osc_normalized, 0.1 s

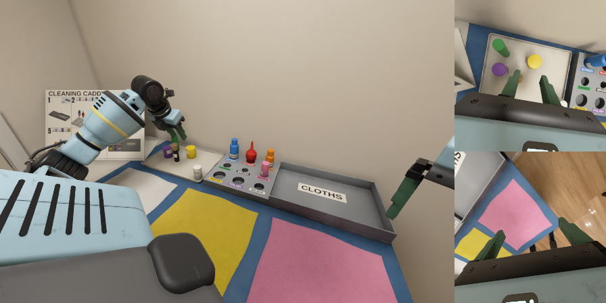R 498 19 204, 0 0 -100, 0 -100 0, 110. L 387 687 126, 40 22 -89, 48 -88 0, 41. Base. Head 55 30. Camera 190 74 408, 50 71 -50, 82 -57 0

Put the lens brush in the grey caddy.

[0.000, 0.000, 0.000, 0.000, 0.000, 0.000, -1.00, -0.020, 0.035, -0.039, 0.005, -0.009, 0.006, 0.25, 0.000, 0.000, 0.000, 0.000, 0.000]
